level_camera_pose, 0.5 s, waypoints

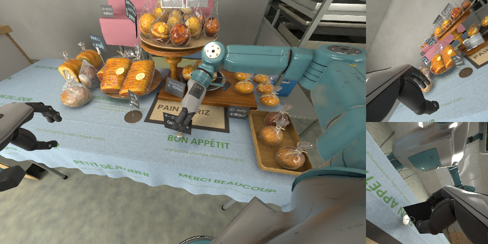R -7 343 293, -41 91 -8, -28 -21 -93, 34, tips 15 22 124, 21 71 125, 4 72 125. L -318 266 202, -8 91 42, 16 42 -89, 47, tips 15 -16 124, 21 -78 125, 4 -78 125. Camera 417, 0 76 65, 100 0 0
R498586323459591492472479407034t500500500i500500500m500500500 L421567301492591542516542411047t500500500i500500500m500500500

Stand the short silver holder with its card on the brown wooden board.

R498587323459591492472479407026t500505500i500496500m500495500 Li500501500m500501500
